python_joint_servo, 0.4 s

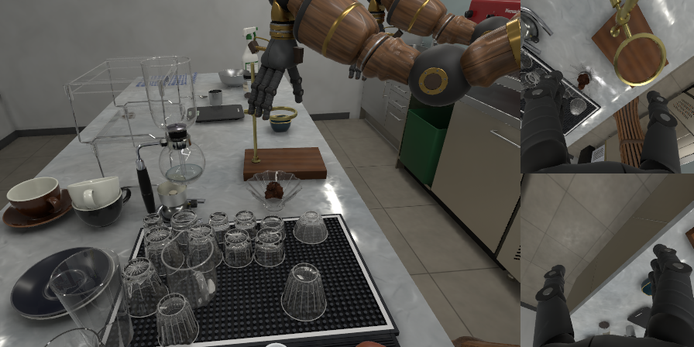R joints 53 0 61 0 -114 -90, 700 -237 213, 0 0 -100, 0 100 0, 126, tips 0 -75 145, 23 74 147, 0 74 147, -23 74 147. L joints 52 1 65 0 -114 85, 702 250 226, 5 1 -100, -7 -100 -1, 126, tips 0 72 146, 23 -72 147, 0 -72 147, -23 -72 147. Torso joints 917. Camera 242 855 468, 57 -65 -50, -76 -65 -3
right.servo_j([0.921, 0.000, 1.068, -0.001, -1.989, -1.571])
right.gripper.move(0.126)
right.move_thumb(0.000, -0.075, 0.145)
right.move_index(0.023, 0.074, 0.147)
right.move_middle(0.000, 0.074, 0.147)
right.move_ring(-0.023, 0.074, 0.147)
left.servo_j([0.903, 0.022, 1.141, 0.006, -1.993, 1.484])
left.gripper.move(0.126)
left.move_thumb(0.000, 0.072, 0.146)
left.move_index(0.023, -0.072, 0.147)
left.move_middle(0.000, -0.072, 0.147)
left.move_ring(-0.023, -0.072, 0.147)
torso.move(0.917)

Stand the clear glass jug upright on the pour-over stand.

right.servo_j([0.921, 0.000, 1.067, 0.000, -1.989, -1.572])
left.servo_j([0.792, 0.155, 1.436, 0.086, -1.978, 1.045])
left.gripper.move(0.117)
left.move_thumb(0.000, 0.068, 0.145)
left.move_index(0.023, -0.066, 0.147)
left.move_middle(0.000, -0.066, 0.147)
left.move_ring(-0.023, -0.066, 0.147)
